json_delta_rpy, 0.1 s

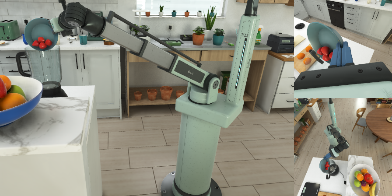R 754 -397 422, -18 -91 -38, -98 14 11, 5. Camera 1351 545 616, -72 -54 -43, -61 79 3

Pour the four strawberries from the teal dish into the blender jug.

{"arm": {"position": {"x": 3.0, "y": 3.3, "z": 0.9}, "rotation": {"roll": -2.1, "pitch": 2.2, "yaw": -0.1}, "grip": 0.00}}
